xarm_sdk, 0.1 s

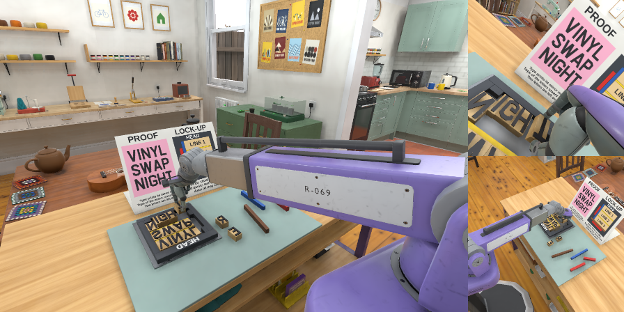R 699 249 66, 0 0 -100, 99 17 -1, 19, tips 15 16 122, 15 68 123, 7 32 73, -8 28 67, -17 31 59. Base. Camera -33 394 550, 83 -41 -38, -43 -90 1
arm.set_servo_cartesian([699.5, 249.3, 66.5, -179.7, 0.1, 99.5])
arm.set_gripper_position(178)
arm.move_thumb(15.0, 15.8, 122.0)
arm.move_index(14.9, 68.1, 122.9)
arm.move_middle(6.9, 32.5, 72.9)
arm.move_ring(-7.8, 28.4, 67.2)
arm.move_little(-16.7, 30.6, 59.0)
base.move(0.0, 0.0, 0.0)

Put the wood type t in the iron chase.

arm.set_servo_cartesian([702.0, 249.3, 56.4, -184.4, 0.1, 98.5])
arm.set_gripper_position(38)
arm.move_thumb(15.8, 26.4, 121.1)
arm.move_index(15.7, 59.7, 122.0)
arm.move_middle(6.8, 32.3, 72.6)
arm.move_ring(-8.0, 28.5, 66.5)
arm.move_little(-16.3, 30.6, 59.5)
base.move(0.2, 0.0, 0.0)
